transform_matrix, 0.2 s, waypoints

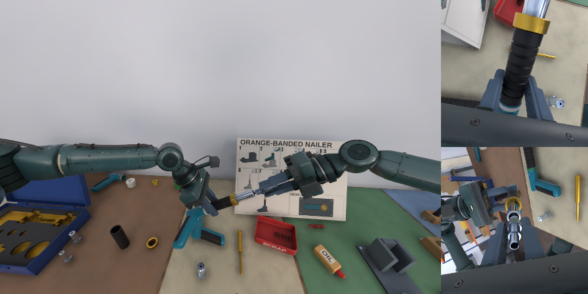R 413 -88 233, 0 84 -54, 0 -54 -84, 21. L 414 53 144, -1 -52 -85, -100 1 0, 29. Base. Camera 120 8 527, 86 8 -50, 9 -100 0
right matrix: 1.000 0.001 -0.003 0.413 0.003 -0.542 0.840 -0.088 -0.001 -0.840 -0.542 0.233; gripper: 0.021
left matrix: -0.002 -1.000 -0.006 0.414 -0.853 0.005 -0.522 0.053 0.522 0.004 -0.853 0.144; gripper: 0.029
base: 0.000 0.000 0.000

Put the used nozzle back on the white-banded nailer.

right matrix: 1.000 0.001 -0.003 0.413 0.003 -0.541 0.841 -0.083 -0.001 -0.841 -0.541 0.231; gripper: 0.000
left matrix: -0.007 -1.000 -0.001 0.414 -0.860 0.006 -0.510 0.054 0.510 -0.003 -0.860 0.145; gripper: 0.000
